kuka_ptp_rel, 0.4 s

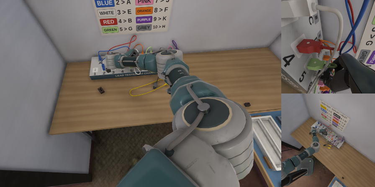R joints 54 43 -76 61 11 -92 56, 560 -490 89, -46 -62 -63, 75 -65 9, 3, tips 12 36 124, 15 62 126, 7 46 63, -10 44 55, -22 42 51. Torso joints 789. Base. Head -45 57. Camera 103 -54 696, 38 -38 -84, -71 -71 0

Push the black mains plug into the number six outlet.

PTP_REL {A1 -1.13, A2 2.85, A3 2.20, A4 3.85, A5 1.67, A6 2.29, A7 2.12}
GRIP(0.0)
SET_thumb({thumb_x 2.5, thumb_y 12.9, thumb_z -10.5})
SET_index({index_x 3.4, index_y -11.6, index_z -10.3})
